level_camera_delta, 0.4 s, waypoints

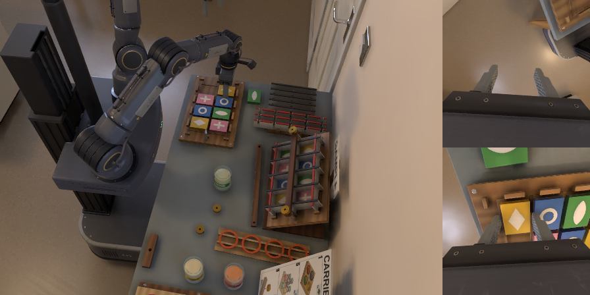R 39 1204 1070, -2 100 -6, -17 -6 -98, 55. L -18 1022 1314, 0 100 0, -72 0 -69, 65. Base. Camera 1245, 1 83 55, 100 -1 0

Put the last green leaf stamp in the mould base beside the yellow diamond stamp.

R504443481500508499471 L511509482500507500500 B500500500
